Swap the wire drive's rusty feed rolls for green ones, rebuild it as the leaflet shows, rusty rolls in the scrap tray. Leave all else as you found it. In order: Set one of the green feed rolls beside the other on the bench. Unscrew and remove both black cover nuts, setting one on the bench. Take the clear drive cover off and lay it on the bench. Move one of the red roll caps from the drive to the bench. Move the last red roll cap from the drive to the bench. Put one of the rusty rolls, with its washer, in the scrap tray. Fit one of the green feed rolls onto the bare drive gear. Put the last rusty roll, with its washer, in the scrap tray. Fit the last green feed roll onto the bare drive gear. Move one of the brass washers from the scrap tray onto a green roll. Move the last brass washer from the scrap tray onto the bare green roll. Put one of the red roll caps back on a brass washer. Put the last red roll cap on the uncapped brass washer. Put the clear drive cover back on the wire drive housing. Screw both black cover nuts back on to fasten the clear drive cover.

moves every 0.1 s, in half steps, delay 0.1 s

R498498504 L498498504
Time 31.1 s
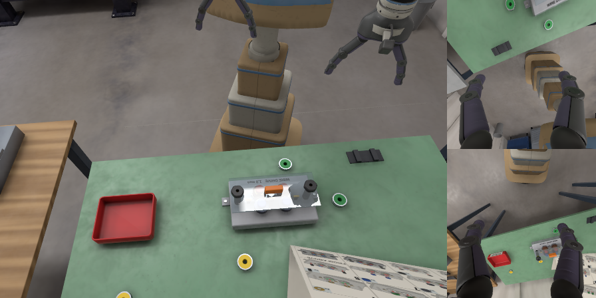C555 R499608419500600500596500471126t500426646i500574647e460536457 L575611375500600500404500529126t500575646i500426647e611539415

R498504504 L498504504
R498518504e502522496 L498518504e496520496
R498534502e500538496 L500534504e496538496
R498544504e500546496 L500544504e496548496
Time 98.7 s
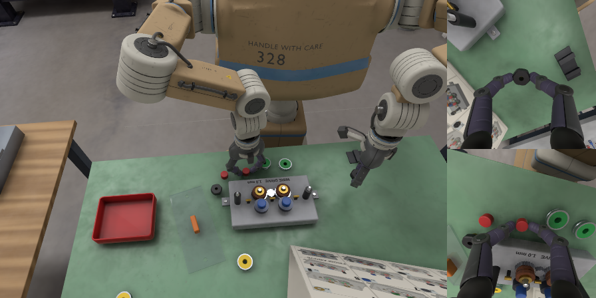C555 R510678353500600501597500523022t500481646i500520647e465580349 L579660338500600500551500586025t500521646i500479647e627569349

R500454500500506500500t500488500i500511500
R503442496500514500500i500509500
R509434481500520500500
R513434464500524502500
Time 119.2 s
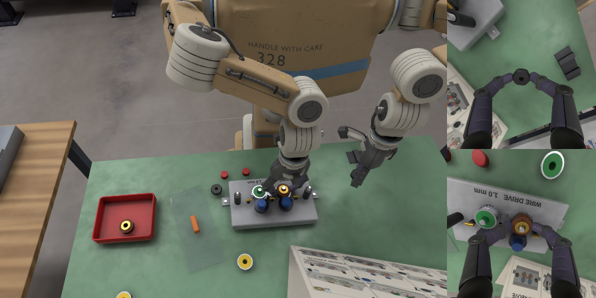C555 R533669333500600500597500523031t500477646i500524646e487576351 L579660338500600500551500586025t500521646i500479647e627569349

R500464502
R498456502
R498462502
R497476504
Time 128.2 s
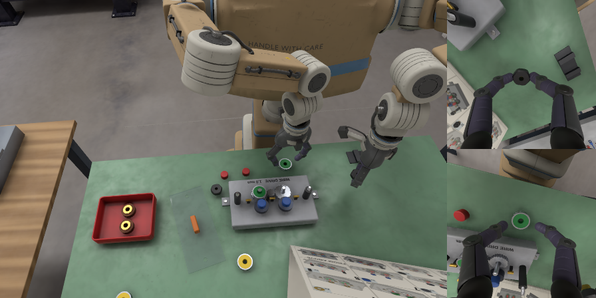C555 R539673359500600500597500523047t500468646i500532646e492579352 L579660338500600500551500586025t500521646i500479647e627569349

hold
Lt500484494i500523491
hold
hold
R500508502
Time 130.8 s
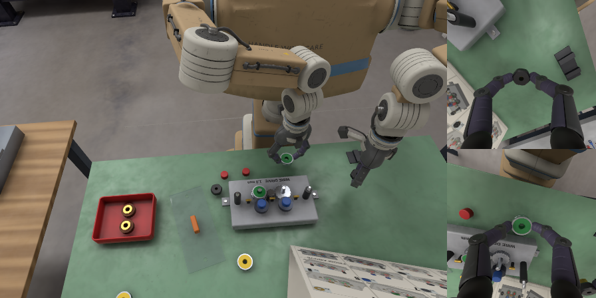C555 R539671359500600500597500523031t500476646i500524646e491578352 L579660338500600500551500586025t500521646i500479647e627569349

R498466498e491472505
R492448483
R487438462
R482450433
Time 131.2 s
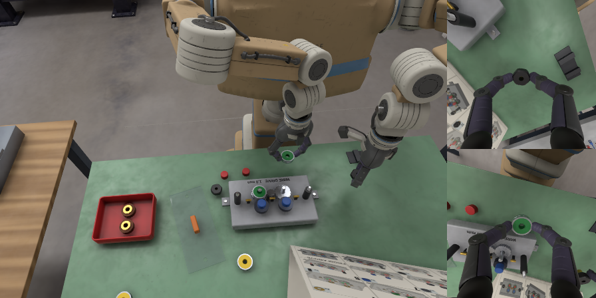C555 R538665357500600500597500523031t500477646i500524646e489573353 L579660338500600500551500586025t500521646i500479647e627569349

R479472412
R480494416
R482502429
R486508456
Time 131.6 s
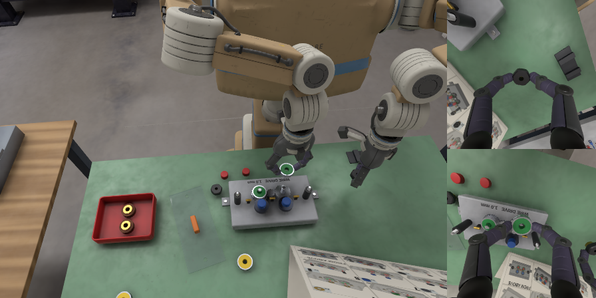C555 R534658340500600501597500523031t500477646i500524646e485570353 L579660338500600500551500586025t500521646i500479647e627569349

R491510476
R495506491
hold
hold
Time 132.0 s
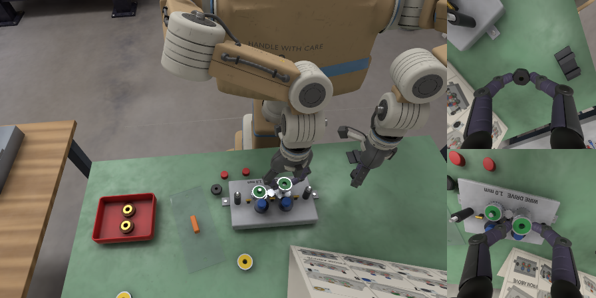C555 R533660333500600501597500523031t500477646i500524646e486571352 L579660338500600500551500586025t500521646i500479647e627569349

hold
hold
R499504504
R499512504
R497514504
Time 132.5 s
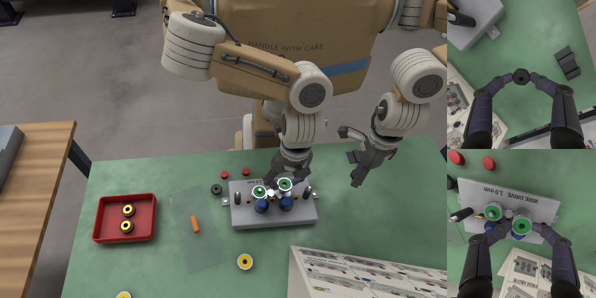C555 R533661333500600500597500523031t500477646i500524646e486572352 L579660338500600500551500586025t500521646i500479647e627569349

R498512502
R498516502
R498522502
R497522504
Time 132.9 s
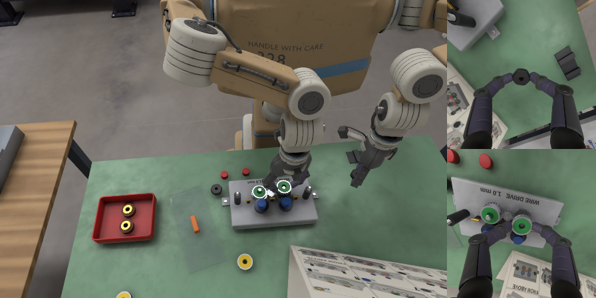C555 R533665333500600500597500523031t500477646i500524646e486574352 L579660338500600500551500586025t500521646i500479647e627569349

R499518504
R500508502e506502501
hold
R497498504
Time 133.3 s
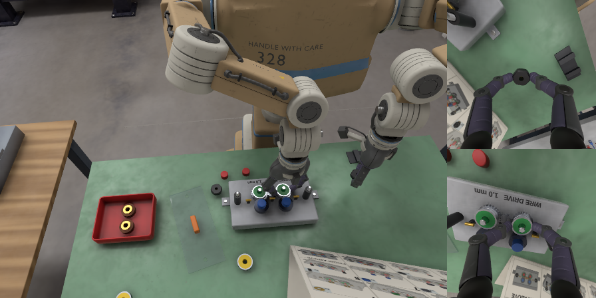C555 R533669333500600500597500523031t500477646i500524646e487576351 L579660338500600500551500586025t500521646i500479647e627569349

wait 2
Rt500508497i500487496
Rt500503499i500496499
Rt500499500i500501500
R498496502t500497500i500503500
R498484502t500495500i500505500
R500468502t500492500i500507500
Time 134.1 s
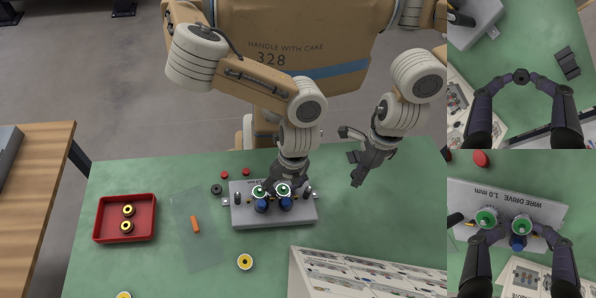C555 R533669333500600500597500523035t500475646i500526647e486576351 L579660338500600500551500586025t500521646i500479647e627569349

R499450504t500494500i500505500
R498438502t500497500i500502500
R498448502
R500468502
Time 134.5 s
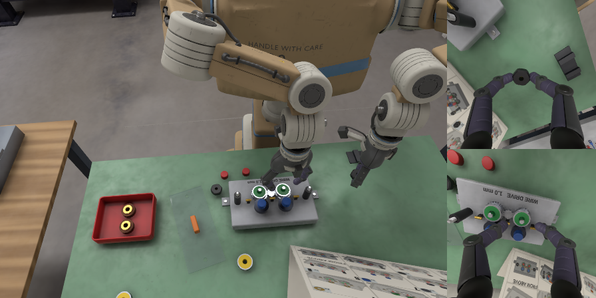C555 R533659333500600500597500523047t500468646i500532647e485570353 L579660338500600500551500586025t500521646i500479647e627569349

R500484502
hold
hold
R497498504
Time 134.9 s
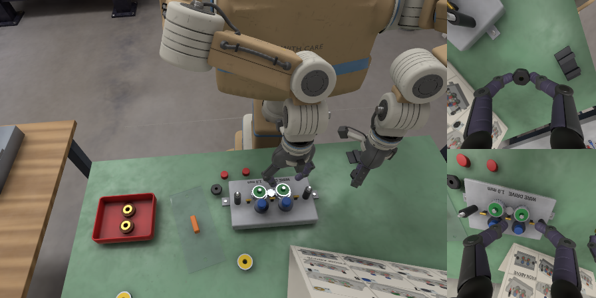C555 R533655333500600500597500523047t500468646i500532647e485568354 L579660338500600500551500586025t500521646i500479647e627569349

hold
Rt500494502i500506502
Rt500480504i500520504
Rt500467502i500533502
Rt500469499i500535498
Rt500476496i500525496
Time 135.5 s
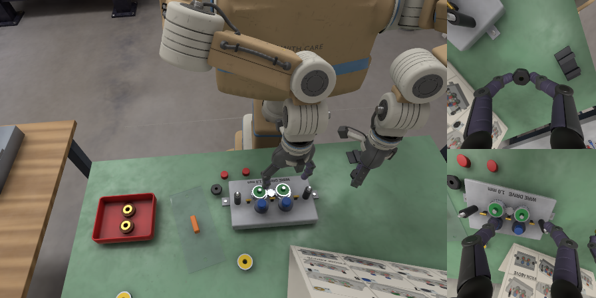C555 R533655333500600500597500523096t500443650i500555650e485568354 L579660338500600500551500586025t500521646i500479647e627569349

hold
hold
hold
R486494500500502500500t500505500i500495500
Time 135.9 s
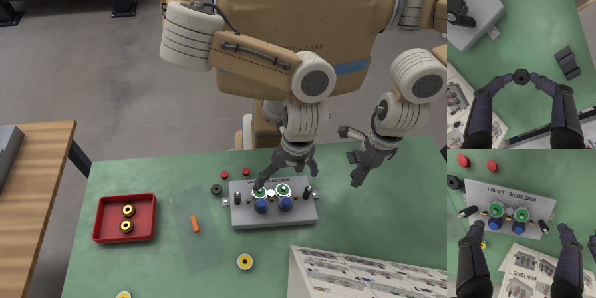C555 R533655333500600500597500523126t500425646i500574647e485568354 L579660338500600500551500586025t500521646i500479647e627569349

R468490497500504500500t500513500i500488500
R441490491500506500500
R417494486500508500500t500510499i500490499
R401496484500510500500t500506500i500489500e419496500
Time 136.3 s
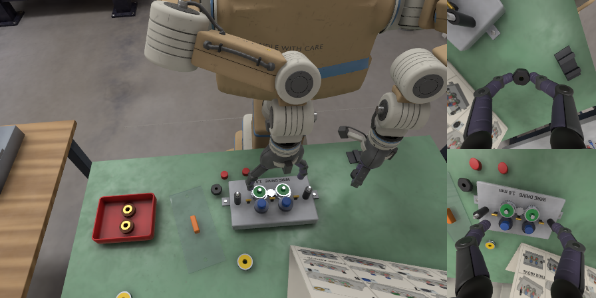C555 R524654332500600500598500520108t500438646i500562647e479567353 L579660338500600500551500586025t500521646i500479647e627569349

R399498485500512500500t500505500i500489500e422494507
R397498485500512500500t500505500i500488500
R401500484500512500500t500506500i500489499
R399502483500512502500t500507500i500488494
